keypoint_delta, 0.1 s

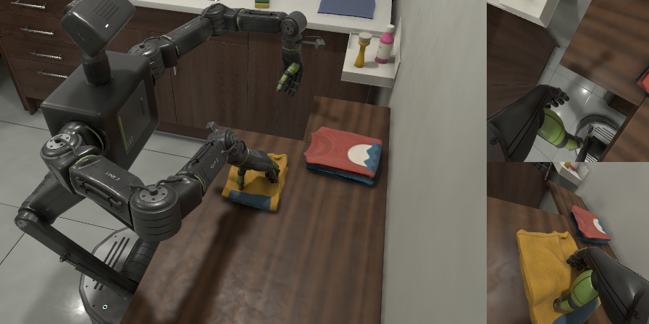R 40 909 866, 0 100 0, 87 0 50, 76, tips 13 1 125, 20 92 126, 4 92 125, -12 90 122, -27 91 108. L 149 849 1228, -38 80 -47, -51 -61 -61, 80, tips 15 1 125, 21 -94 126, 4 -94 125, -12 -95 121, -27 -93 108. Base. Camera 933, 0 70 72, 100 -1 0

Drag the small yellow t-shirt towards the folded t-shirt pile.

R504502516497500498504500503t502500500i500500500m500500500r500499500l500500500 L497508506507490489497497489t500500500i500500500m500500500r500500500l499497499 B500500500
